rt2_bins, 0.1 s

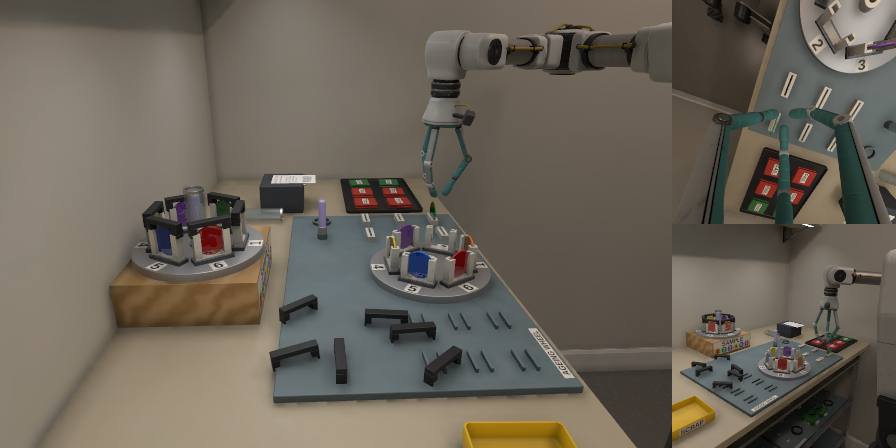R 436 -407 105, -1 1 -100, 99 -12 -1, 20, tips 0 -16 200, 14 8 199, -14 9 199. Base. Camera 679 570 414, -2 -93 -37, -100 2 0

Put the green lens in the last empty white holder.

0 127 123 123 128 128 131 226 128 128 128 128 128 128 128 128 128 128 128 128
